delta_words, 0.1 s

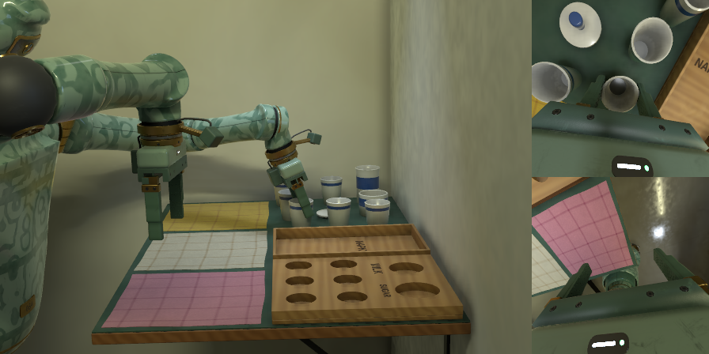R -163 300 1115, 0 100 0, -14 0 -99, 110. L 70 419 1620, 34 94 7, 20 0 -98, 53. Base. Camera 467, -1 21 98, 100 4 0

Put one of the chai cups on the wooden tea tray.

R right 0 L up 13 close 2 B500500500
